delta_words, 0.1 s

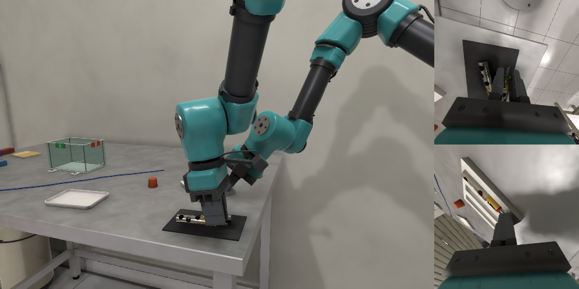R 29 264 707, -56 81 18, 77 59 -24, 0. L -2 254 505, 17 98 -5, -26 0 -96, 14. Camera 293, 0 21 98, 100 0 0

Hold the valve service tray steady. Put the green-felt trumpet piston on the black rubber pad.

R down 3 tipaway 0 L left 2 down 11 tipaway 0 close 14
